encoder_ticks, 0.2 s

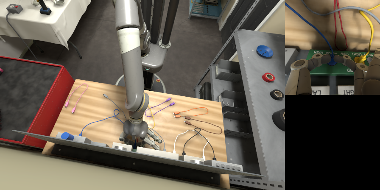R joints 6 22 26 110 -35 26 -68, 666 174 911, 47 12 -87, -20 98 3, 6, tips 0 -16 158, 30 126 156, 0 13 160, -30 124 156. Torso joints 645. Base. Camera 759 216 1666, -45 -11 -89, -30 95 3
2112,2302,2345,3304,1654,2342,1280,6,0,-16,158,30,126,156,0,13,160,-30,124,156,645,0,0,2048

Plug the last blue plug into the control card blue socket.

2109,2300,2342,3305,1653,2344,1286,9,0,-19,158,30,126,156,0,15,160,-30,124,157,645,0,0,2048
